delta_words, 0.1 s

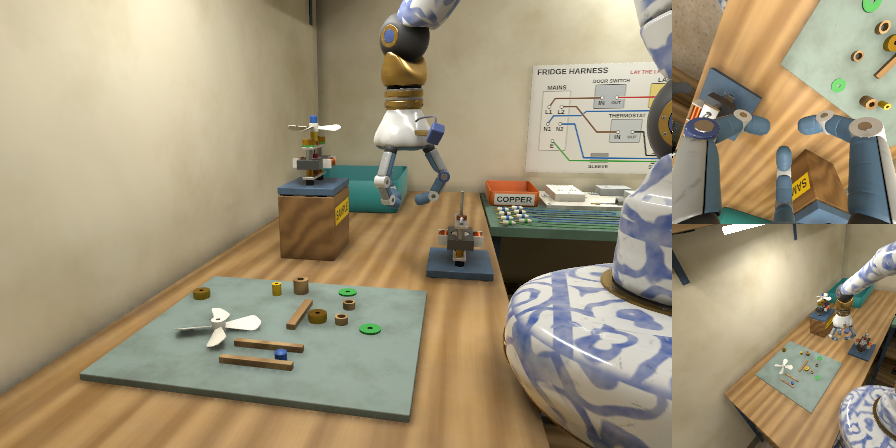R 106 156 765, 1 100 0, -99 1 15, 34, tips 0 -25 132, 22 12 133, -22 12 133. Base. Camera 290, 0 24 97, 100 1 0

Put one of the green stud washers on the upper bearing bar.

R left 50 down 30 near 34 tipaway 1 ccw 2 tipleft 1 close 1t500500500i500500500m500500500 B500500500
